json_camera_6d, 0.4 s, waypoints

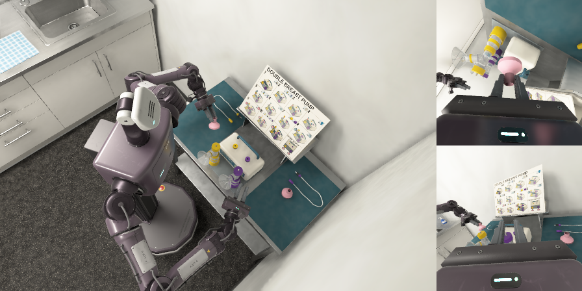R 111 187 1297, 36 -79 49, 87 47 11, 20. L -26 -145 1585, 45 86 23, 58 -48 66, 22. Base. Camera 1553, 7 -44 -90
{"right": {"position": [0.111, 0.187, 1.297], "rotation": [0.321, -0.391, -0.863, 0.875, 0.472, 0.111], "gripper": 0.020}, "left": {"position": [-0.026, -0.145, 1.585], "rotation": [-0.680, 0.170, 0.714, 0.576, -0.478, 0.663], "gripper": 0.022}, "base": [0.000, 0.000, 0.000]}

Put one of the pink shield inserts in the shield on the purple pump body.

{"right": {"position": [0.126, 0.180, 1.287], "rotation": [0.315, -0.345, -0.884, 0.895, 0.419, 0.156], "gripper": 0.020}, "left": {"position": [0.006, -0.099, 1.520], "rotation": [-0.571, 0.265, 0.777, 0.738, -0.250, 0.627], "gripper": 0.020}, "base": [0.000, 0.000, 0.000]}
